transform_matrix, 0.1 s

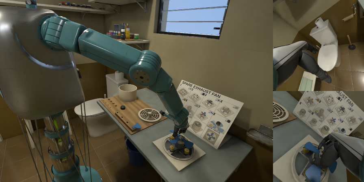R 426 -559 83, -2 12 -99, 98 -20 -4, 9, tips 18 30 107, 18 62 109, 7 45 62. L 366 446 157, 0 0 -100, -91 -42 0, 96, tips 15 12 123, 21 -106 124, 4 -106 125. Base. Camera -194 -767 627, 69 59 -42, 66 -75 4
right matrix: 0.204 0.979 -0.019 0.426 0.972 -0.200 0.122 -0.559 0.116 -0.044 -0.992 0.083; gripper: 0.009; thumb: 0.018 0.030 0.107; index: 0.018 0.062 0.109; middle: 0.007 0.045 0.062
left matrix: 0.424 -0.906 0.002 0.366 -0.906 -0.424 -0.003 0.446 0.003 0.000 -1.000 0.157; gripper: 0.096; thumb: 0.015 0.012 0.123; index: 0.021 -0.106 0.124; middle: 0.004 -0.106 0.125
base: 0.000 0.000 0.000

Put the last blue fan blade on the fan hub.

right matrix: 0.238 0.971 -0.020 0.423 0.965 -0.235 0.116 -0.555 0.108 -0.047 -0.993 0.103; gripper: 0.015; thumb: 0.018 0.026 0.106; index: 0.017 0.068 0.108; middle: 0.007 0.043 0.069
